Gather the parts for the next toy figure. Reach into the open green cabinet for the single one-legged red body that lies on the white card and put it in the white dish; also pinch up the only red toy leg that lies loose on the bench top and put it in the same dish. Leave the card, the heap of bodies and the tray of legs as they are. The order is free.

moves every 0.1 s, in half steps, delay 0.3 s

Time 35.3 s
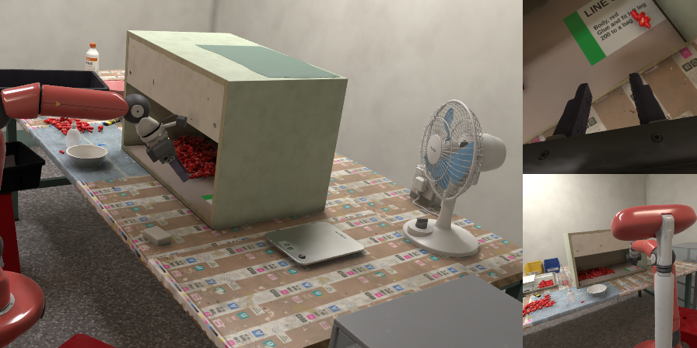C521 R469661645563577510521496402044e349618612

R560518471506508485500
R542512480503506491500
R521506489502504493500
hold
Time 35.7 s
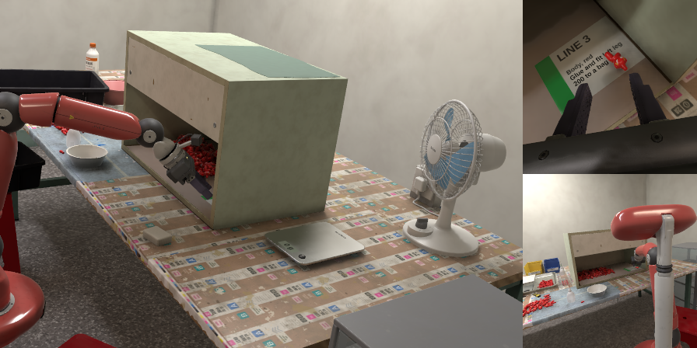C521 R485667637573568509514499401044e357619616

hold
hold
hold
R511508501
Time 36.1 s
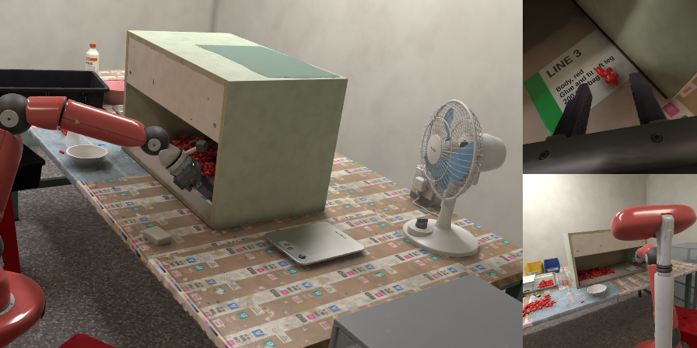C521 R491669634576564508510500401044e360620617

R524518502
R531526504
R531526504
R526520502
R518516502
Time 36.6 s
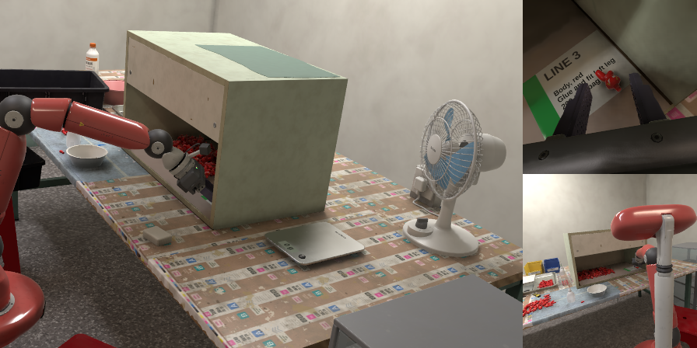C521 R494671635576564508510500401044e363621618

R508506499
hold
hold
R500500500500500500468
